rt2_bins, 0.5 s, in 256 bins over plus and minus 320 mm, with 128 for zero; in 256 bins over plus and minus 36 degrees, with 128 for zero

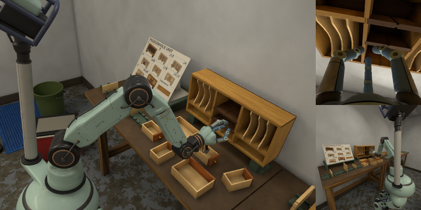R 580 -374 197, 95 -28 11, 22 90 38, 23, tips 0 -19 147, 18 10 147, -17 9 147. Base. Camera -341 -728 943, 63 53 -57, 68 -73 6

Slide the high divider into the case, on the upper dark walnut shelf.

0 121 175 123 224 113 115 213 128 128 128 128 128 128 128 128 128 128 128 128
